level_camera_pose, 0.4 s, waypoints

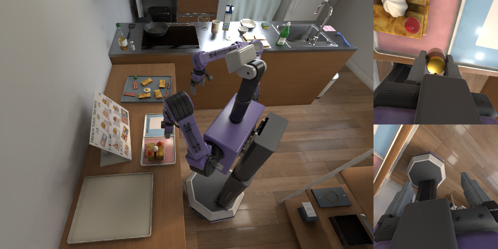R 85 766 862, 0 100 0, 57 0 82, 94. L -103 941 625, -15 99 -1, -7 0 100, 37. Base. Camera 1044, 2 80 60, 100 -2 0
R521691466500600500557500582094 L474735406485599499493500600037 B500500500

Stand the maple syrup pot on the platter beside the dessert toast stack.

R521692466 L474749406486599499492500600035
